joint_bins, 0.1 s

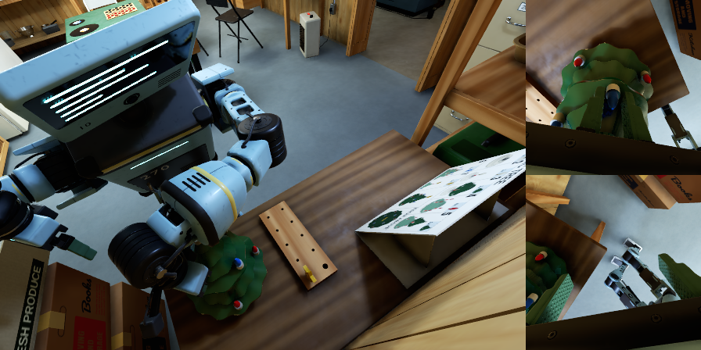R joints 157 60 -87 129 -54 104 -62, 333 -252 278, -1 -1 -100, -70 -71 1, 110. L joints 134 -1 -87 68 102 -99 23, 526 -52 199, -2 2 -100, -73 -68 0, 22. Torso joints 352. Base. Camera 746 67 727, -58 22 -78, 51 85 -13

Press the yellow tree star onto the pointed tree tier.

128 128 128 128 128 128 128 255 131 127 130 125 129 125 127 79 128 128 128 128
